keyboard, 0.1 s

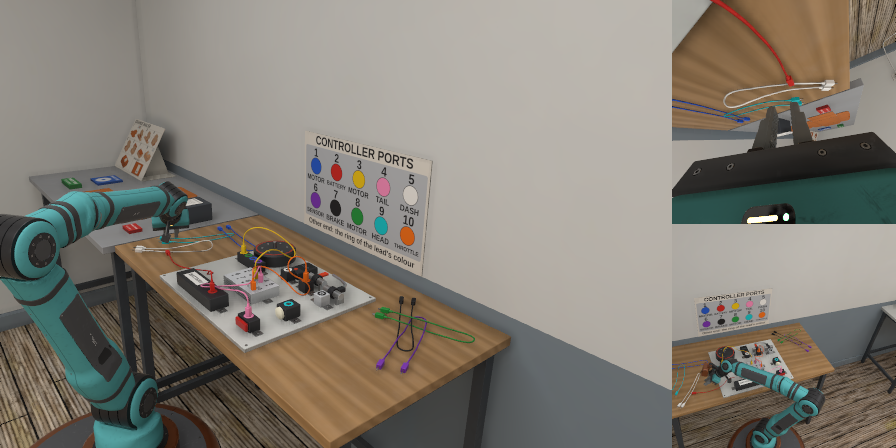R -530 619 1609, -22 74 64, -95 0 -33, 19. Base. Camera 725, 1 33 94, 100 -3 0

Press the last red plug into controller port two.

> a2 f9 w5 i1 q2
